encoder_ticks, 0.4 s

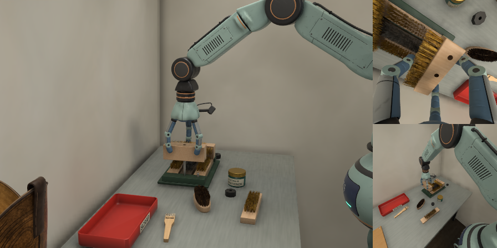R joints 11 47 77 1 51 -100, 591 -119 131, 0 0 -100, 4 100 0, 87, tips 0 -53 152, 43 27 152, -43 26 152. Torso joints 318. Base. Camera 357 1185 529, 17 -96 -24, -98 -18 1
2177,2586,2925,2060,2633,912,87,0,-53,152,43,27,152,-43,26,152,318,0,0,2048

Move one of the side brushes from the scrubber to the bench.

2149,2571,2904,2058,2669,941,72,0,-43,152,41,22,152,-41,22,152,318,0,0,2048
